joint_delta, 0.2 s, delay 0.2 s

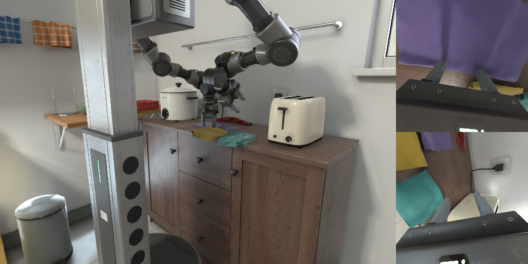R joints 44 31 -101 120 -70 -107 83, 404 -201 958, 81 -8 -58, 57 -5 82, 56. L joints 39 -1 -49 45 -62 -58 94, 502 55 814, 0 0 -100, -9 -100 0, 70. Torso joints 943. Base. Camera -528 -755 1080, 74 64 -23, 65 -76 -1

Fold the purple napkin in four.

R501500500499499501501500 L499500497495508504494492 B500500500
